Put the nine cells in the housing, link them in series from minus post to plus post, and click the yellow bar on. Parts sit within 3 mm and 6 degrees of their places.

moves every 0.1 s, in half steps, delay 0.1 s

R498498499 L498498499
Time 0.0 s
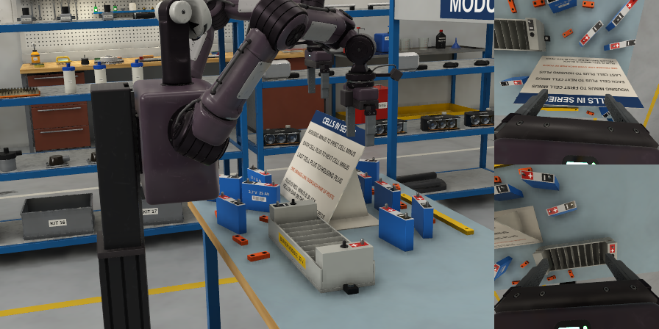C514 R562589643500600500522500403110e511515585 L546575739500600500478500597110e470511740

R498496499 L497496497
R497488497e505490504 L496490499e507492498
R496478499e503478503 L496478499e506480500
R497468500e505468504 L497466497e506468500
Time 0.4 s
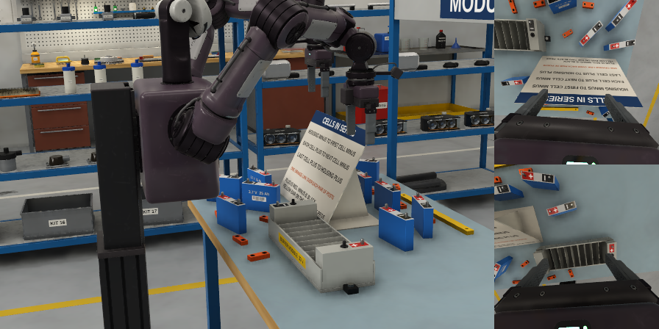C514 R562587643500600500522500403110e511512585 L546573739500600500478500597110e470509740

R497460497e503462505 L497458497e508462497
R497450497e502458507 L498450499e508458491
R498446499e501456508 L498448499e509458487
R498452499e502458507 L498452499e508458491
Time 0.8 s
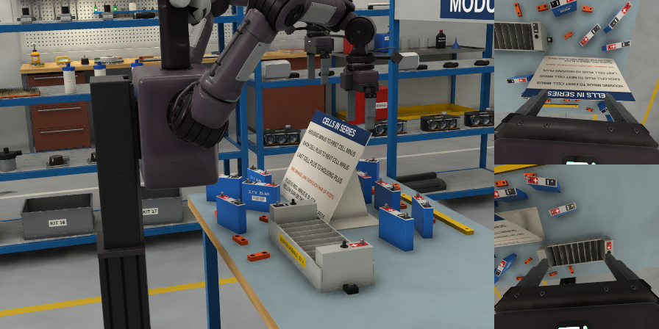C514 R562575643500600500522500402110e511503585 L546561739500600500478500598110e470499739

R497460500e503460505 L497458500e507460498
R497460500e505460504 L497460500e506462500
R497458500e503460505 L497458500e507462498
R497456497e503460505 L497456497e508460497
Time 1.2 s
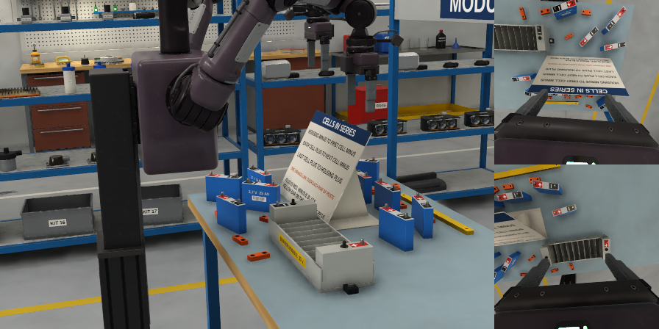C514 R562567643500600500522500403110e511494585 L546553739500600500478500597110e470490739

R497456497e503460505 L497456497e507460495
R497460497e505462504 L497460497e507462498
R497460500e503462505 L497460497e507462498
R497460500e503460505 L497458500e508462497
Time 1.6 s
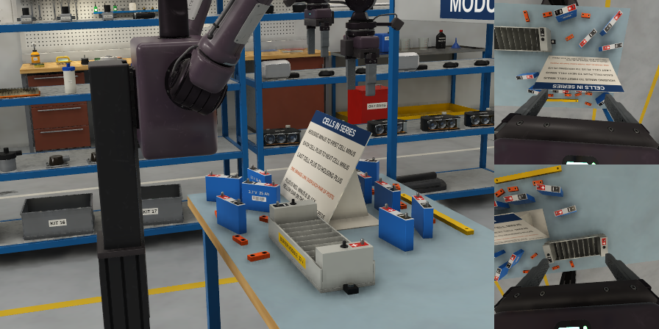C514 R562558643500600500522500403110e511485585 L546544739500600500478500597110e470481739

R498458499e503460505 L497458500e508460497
R497460497e505460504 L496460499e507462498
R497458497e505462504 L497460497e507462498
R496458499e503460505 L497458497e508462497
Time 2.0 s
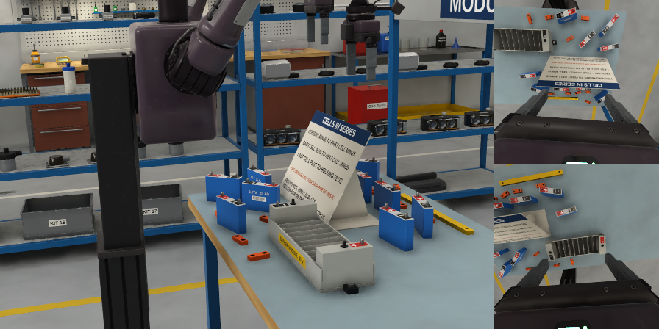C514 R562549643500600500522500403110e511476585 L546535739500600500478500597110e470472739

R497460500e503462505 L497460497e507462498
R498460499e505462507 L497460500e507462498
R498462499e506462505 L497460500e507462498
R496468499e506464502 L497466497e507464504
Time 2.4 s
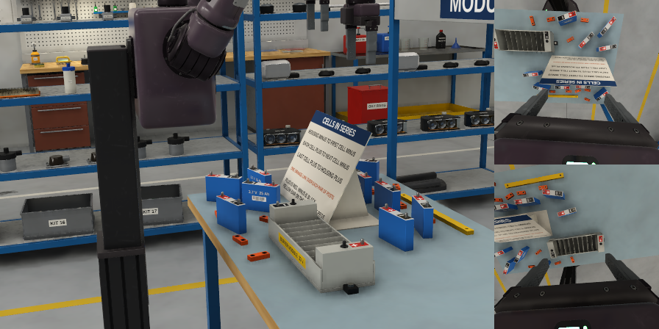C514 R562539643500600500522500403110e511467585 L546525739500600500478500597110e470463739

R496476499e507470501 L497476497e508472507
R497486497e506484502 L497488497e507484501
hold
R498498499
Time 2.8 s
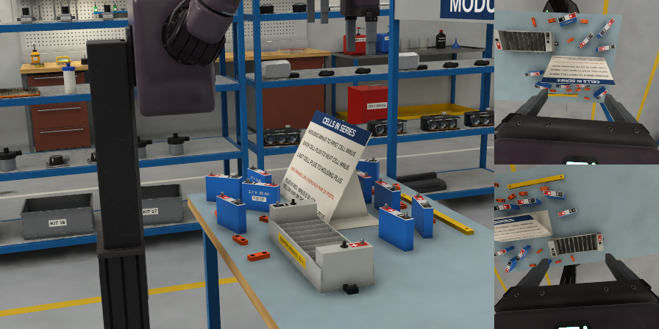C514 R562537643500600500522500403110e512462585 L546523739500600500478500598110e470459740

hold
hold
hold
L496498499 B501500496
B504501485
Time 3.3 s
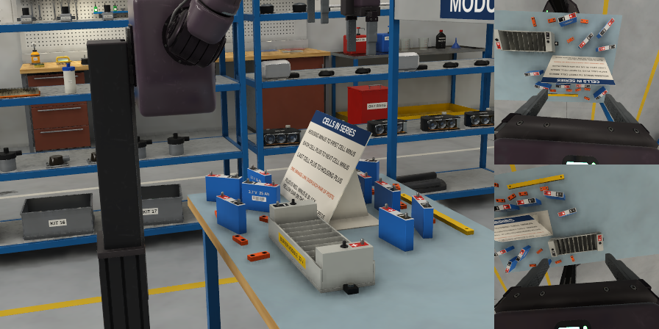C514 R562537643500600500522500402110e511462585 L547523739500600500478500598110e470459740

B509502470
B514503455
B517504444
B519505436
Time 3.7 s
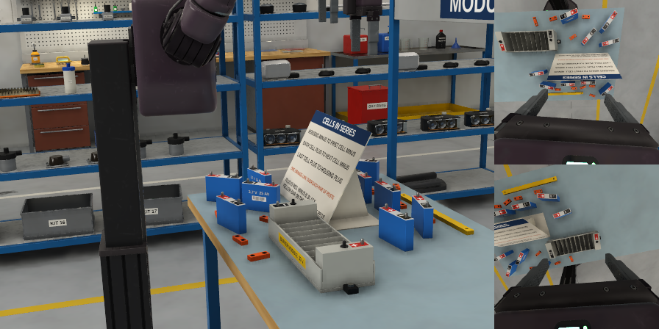C514 R564537633500600500512500401110e508463579 L559523729500600500488500599110e487459738

B521504432
B521504432
B519504436
B516504444
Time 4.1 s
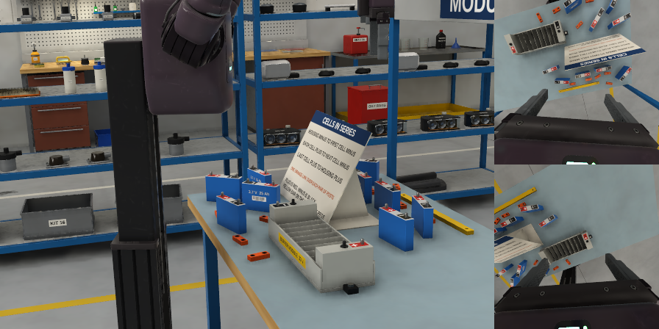C514 R567537610500600500491500400110e499462570 L582523706500600500509500600110e511459730

B513503455
B509502469
B504501485
hold
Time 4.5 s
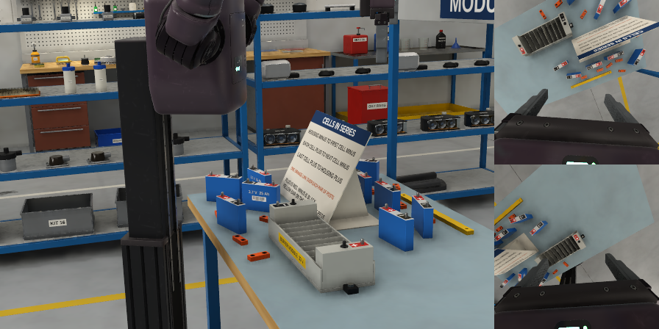C514 R566537597500600500479500402110e494462566 L592523690500600500521500598110e523459725

hold
hold
hold
hold
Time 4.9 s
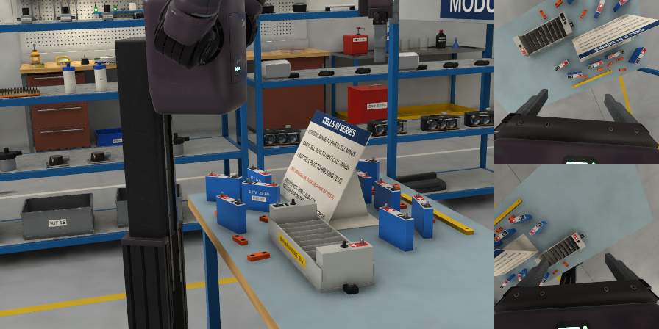C514 R565537598500600500479500402110e495462566 L591523691500600500521500598110e523459725

R492514469 L506526495500520500500
R481526436 L507554496500542500500
R470536410 L510576495500560500500
R466542396e464522444 L510588493500570500500
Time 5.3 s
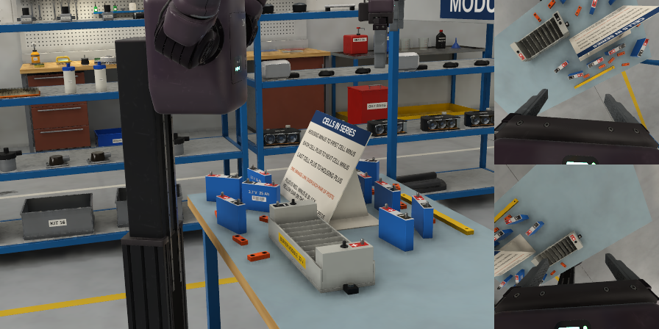C514 R563541589500600500479500402110e491466558 L594531691500600500542500591110e526462728

R463546389e463524448 L511596491501576498500e546540522
R465546390 L514596494499576498500e554552522
R467546392e471546442 L518596497498576499500e554556516
R468544395e475550443 L518596497500576500500e554558509
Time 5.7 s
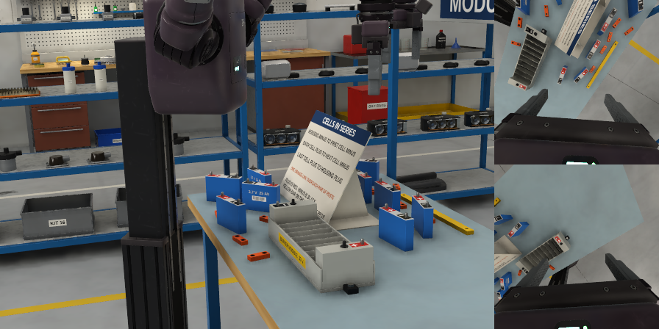C514 R555553561500600501479501402110e481473544 L598555689500600500588500547110e536472733

R470542402e479550452 L516596496500576500500e552562507
R473536413e483548460 L514596496499576498500e548566506
R477526435e490540470 L514596496499576498500e546568501
R485514460e497524482 L515596498500576500500e543566494
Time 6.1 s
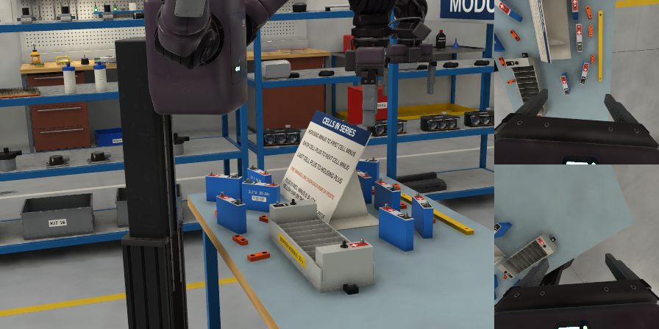C514 R550561543500600501479501402110e476484535 L601574687500600500600500497110e546486735

R492504483 L515596498500576500500e542572491
R496500499 L517598499498576499500e536572492
L517598499499576498500e532568484
L516596496501576498500e531576480
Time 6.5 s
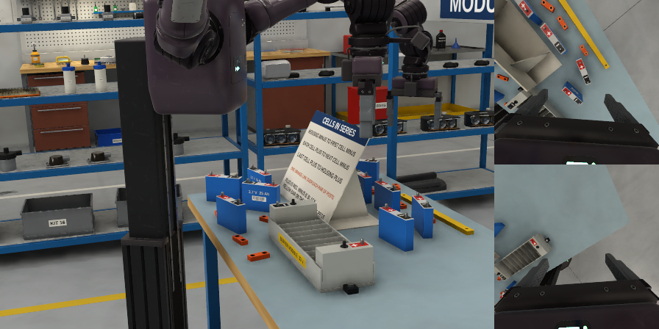C514 R549562539500600500479500402110e475485534 L606599687500600500577500436110e554501733

R498498501 L514596494500576500500e526570474
L514594496498574499500e521564471
L516586496499570498500e518558468
L513578498499564498500e515556471
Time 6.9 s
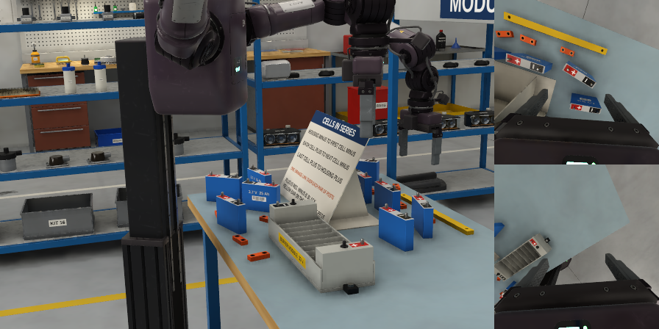C514 R549562539500600500479500402110e475486534 L609618685499600500537500407110e559515728

L508560500501548498500e512546474
L504540501501532498500
L502518499498518499500
L500506500
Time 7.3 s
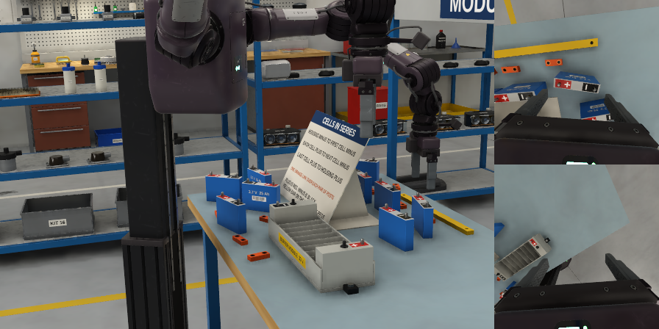C514 R549562539500600500479500402110e475485534 L612630685500600500505500400110e560522724

L497500503500502500500
L497498503
hold
hold
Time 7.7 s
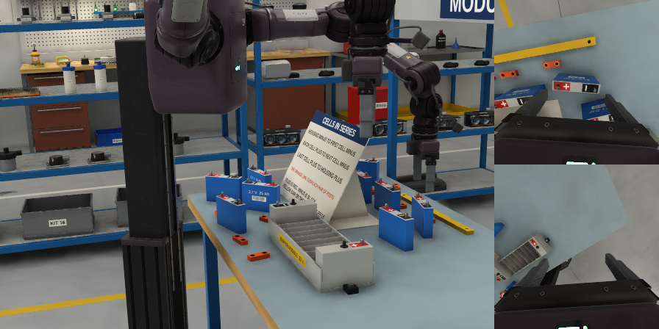C514 R549562539500600500479500402110e475485534 L612630685500600500503500400110e560522724

hold
hold
R497496503 L495498503
R494496505 L494496505
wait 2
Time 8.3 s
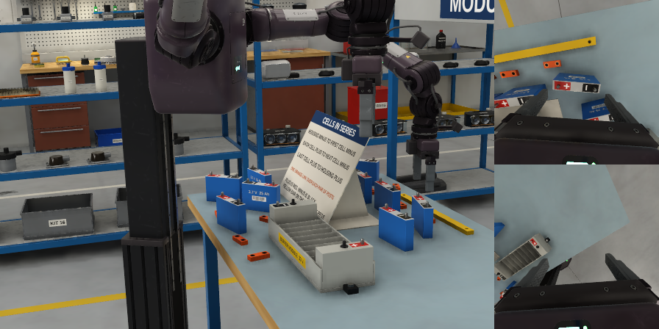C514 R549562540500600500479500402110e475485534 L611630685500600500503500400110e560521725

hold
L496522501
L496546501e500542485
L497550503501500498500e502546486
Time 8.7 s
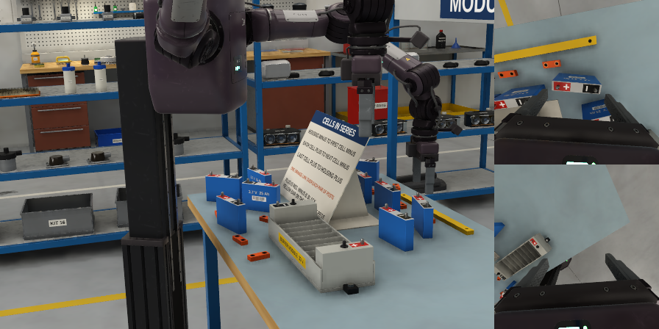C514 R549562540500600500479500402110e475485534 L611635685500600500503500400110e560525724

L498542501
L498526501
L498510501
hold
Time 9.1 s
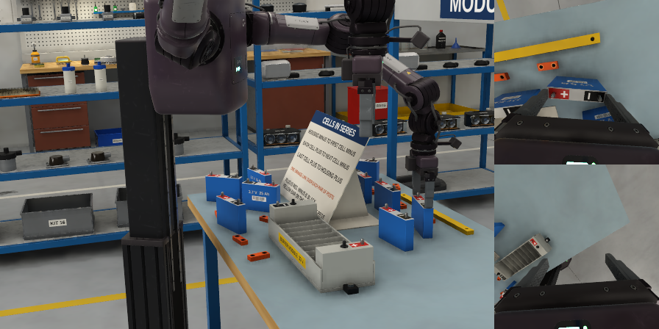C514 R549562540500600500479500402110e475485534 L611642685500600500503500400110e560530722

hold
L497498503500500500460
L497498503500500500460
L498498501500500500460
hold
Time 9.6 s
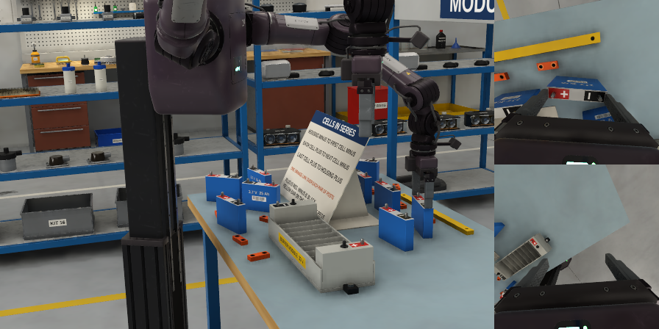C514 R549562540500600500479500402110e475485534 L611642685500600500503500400101e560530722

L498500501500500500460
L498500501500500500490
L498500501500500500490
L497500503500500500490
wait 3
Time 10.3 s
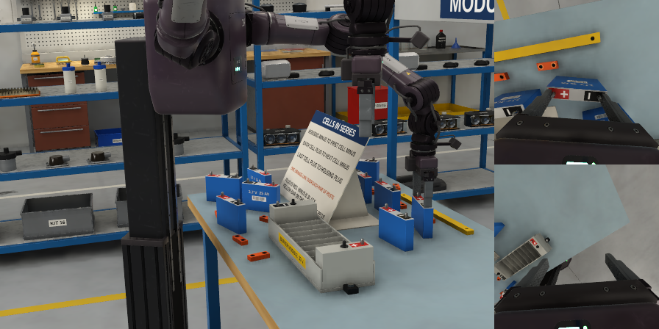C514 R549562540500600500479500402110e475485534 L611642685500600500503500400095e560530722

hold
L496464501
L493428496
L487396482
L468384468498502499500
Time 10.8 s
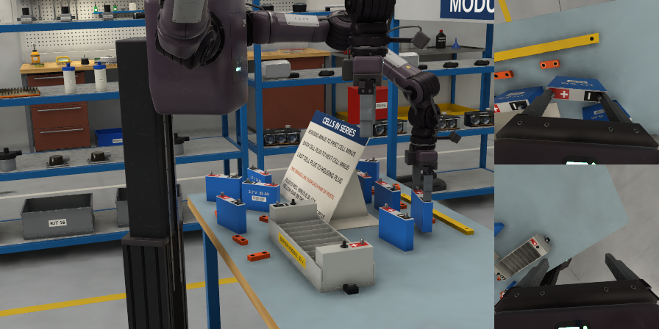C514 R549562540500600500479500402110e475485534 L610629683500600501503501400095e560523726

L449396446498518499500
L433422429500536500500
L423454415500546500500
L421476408500550500500e508478450
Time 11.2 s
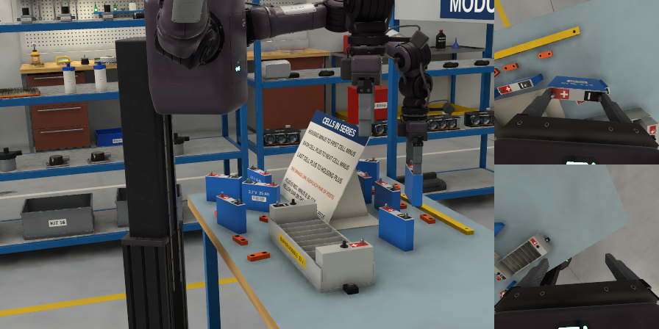C514 R549562540500600500479500402110e475485534 L596613669500600500480500402095e559513726

L417488405500550500500e510484438
L417492407498550499500e508492436
L414494408498550501500e507498433
L414494410499550502500e504498422
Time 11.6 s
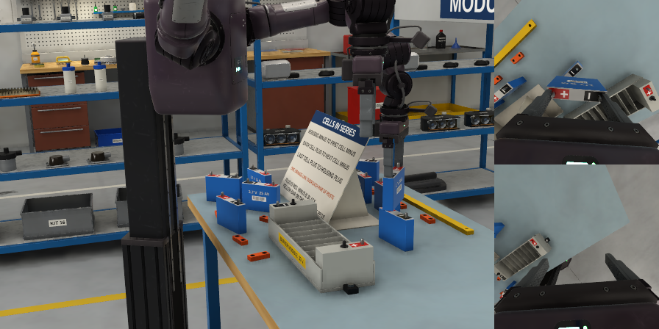C514 R549562539500600500479500402110e475485534 L578612647500600500445500417095e561511713

L414496410500550500500e499496416
R497498503 L416496411498550499500e494496415
L416496409498550499500
L417496411500548500500
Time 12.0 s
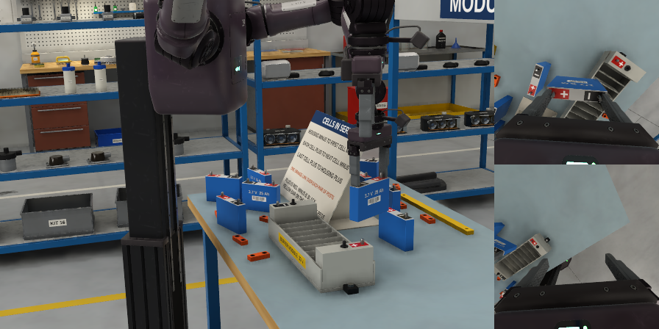C514 R549562539500600500479500402110e475485534 L562612629500600500420500440095e560510694

L423500419500546500500
L434508433498540499500
L453522453498526499500
L472534473500512500500
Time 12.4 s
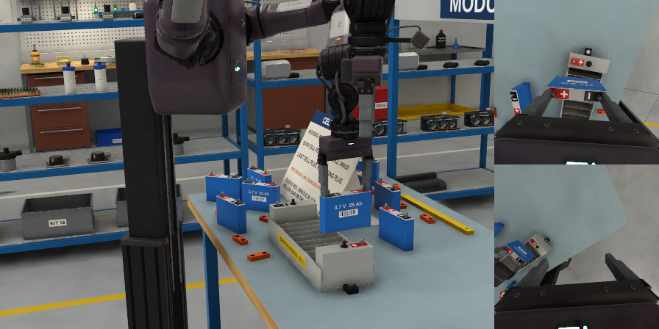C514 R549562539500600500479500402110e475485534 L547614612500600500405500469095e555512677

L487540488
L492538498
L497522503
L498506501
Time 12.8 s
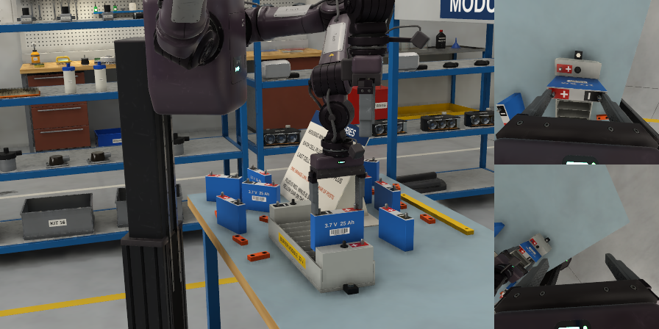C514 R549562540500600500479500402110e475485534 L544624609500600500404500472095e553518673

hold
hold
L499494504
hold
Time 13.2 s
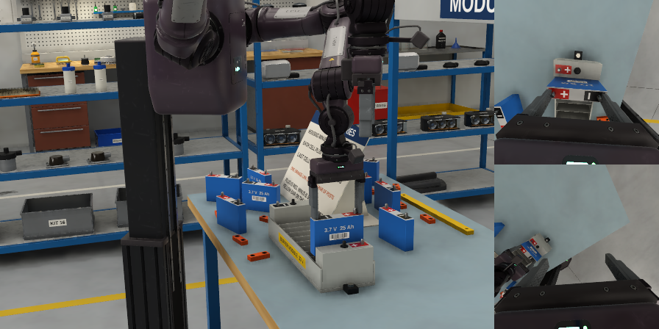C514 R549562539500600500479500402110e475485534 L544624609500600500404500472095e553518673

hold
hold
hold
hold
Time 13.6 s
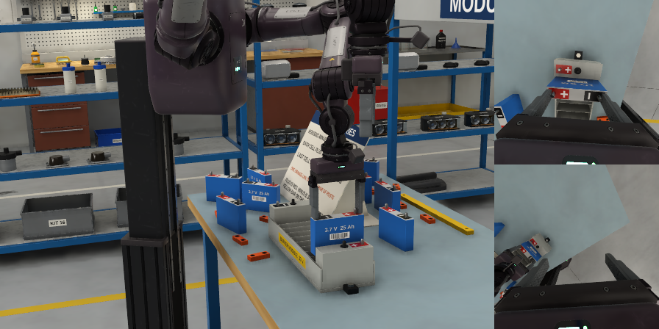C514 R549562539500600500479500402110e475485534 L544624609500600500404500472095e553518673

L499496504
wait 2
L497494503
L497496503
L499500502
L500506500
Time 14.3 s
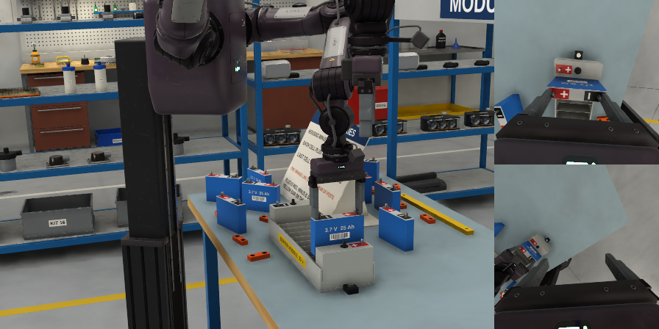C514 R549562539500600500479500402110e475485534 L545625609500600500404500472095e553518673

L500510500
L499518502
L498524501
L498534501
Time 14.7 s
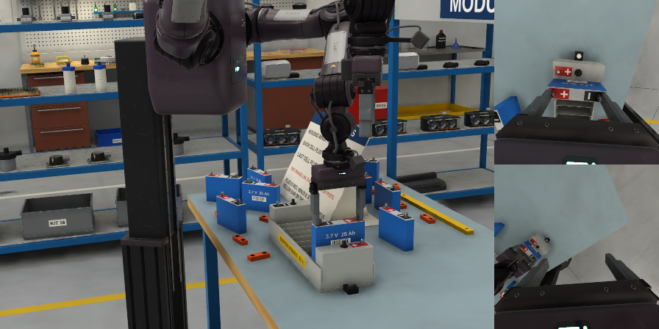C514 R549562539500600500479500402110e475485534 L545630608500600500404500472095e553521672

L499542504
L499538504e495536494
L498526501498502499500e498536499
L498514501
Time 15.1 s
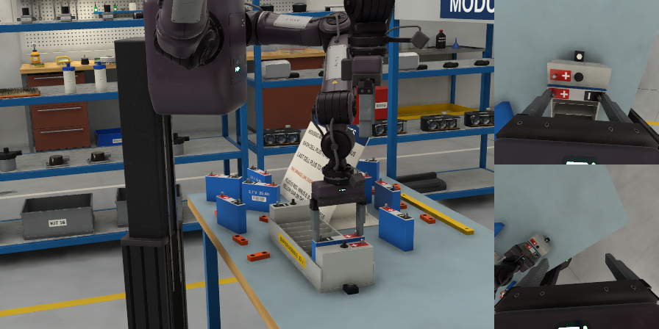C514 R549562539500600500479500402110e475485534 L545639608500600500404500473095e552529671

hold
L497496503
hold
hold
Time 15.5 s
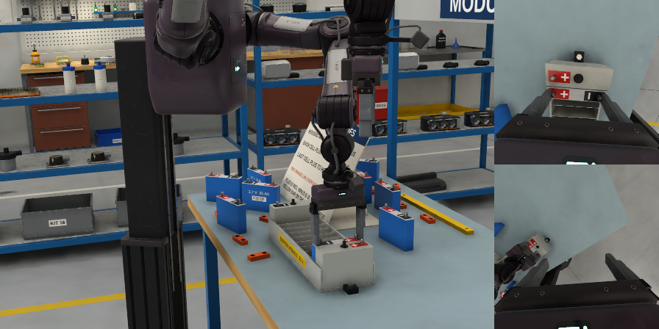C514 R549562539500600500479500402110e475485534 L545640608500600500404500473095e552530671

L499500504500500500515
hold
hold
hold
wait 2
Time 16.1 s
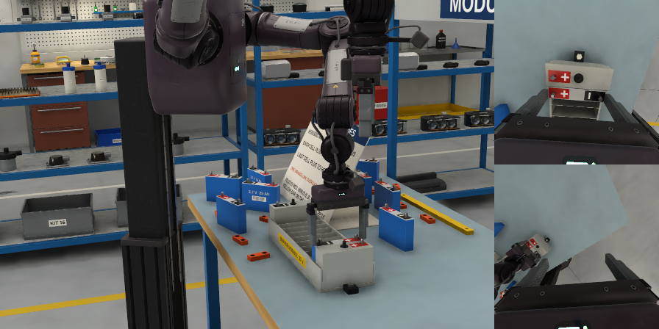C514 R549562540500600500479500402110e475485534 L545640608500600500404500473110e552530671

L498486501
L498462501
L502452507500496500500
L511458518500490500500
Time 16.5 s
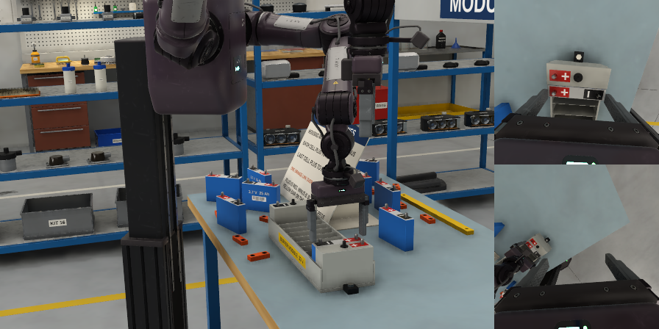C514 R549562539500600500479500402110e475485534 L545633609500600500404500472110e553526673

L527474535499472502500
L552488559499446502500
L567498578500430500500
L573500584500424500500
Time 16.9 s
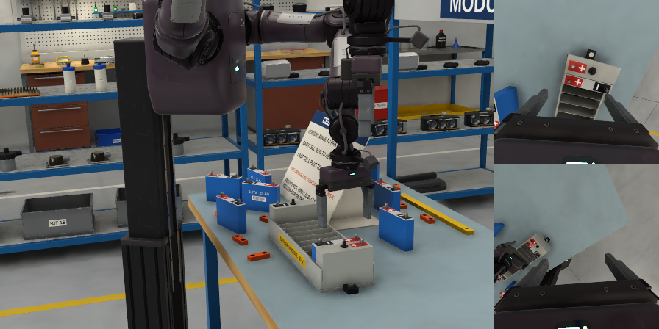C514 R549562539500600500479500402110e475485534 L553630617500600499416500445110e559525686

L573498584500422500500
L573498584500422500500
L569498585502422501500
L569500587502422501500
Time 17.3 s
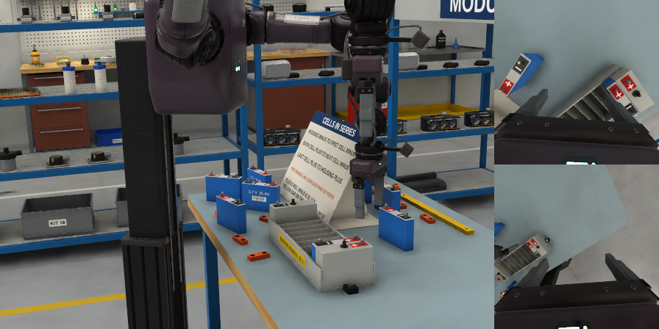C514 R549562540500600500479500402110e475485534 L570630636500600499462499407110e562528704

L566498588500424500500
L559500590500426500500e496502563
L547500580500436500500
L535498566501448498500
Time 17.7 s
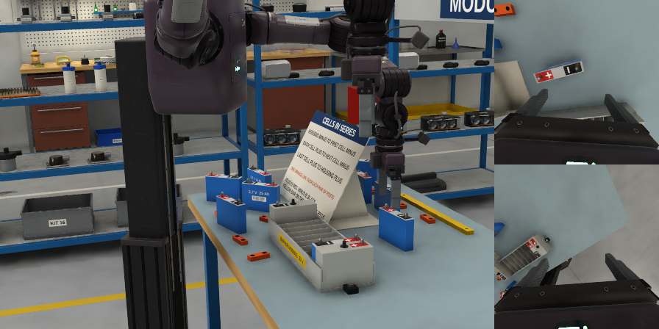C514 R549562540500600500479500402110e475485534 L586630657500600500524500403110e561529719

L521498544501466498500
L508498521500486500500
L500498506500496500500
hold
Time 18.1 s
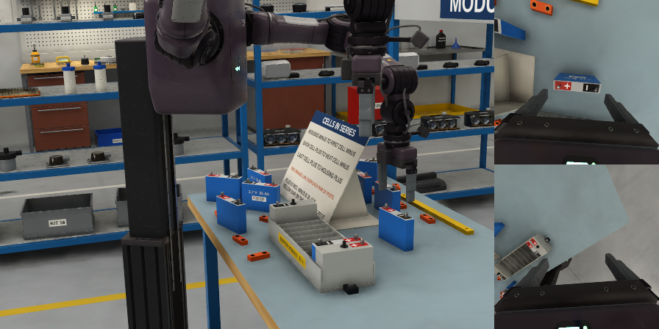C514 R549562540500600500479500402110e475485534 L589630663500600500540500408110e560529724

hold
hold
hold
L498522501500502500500
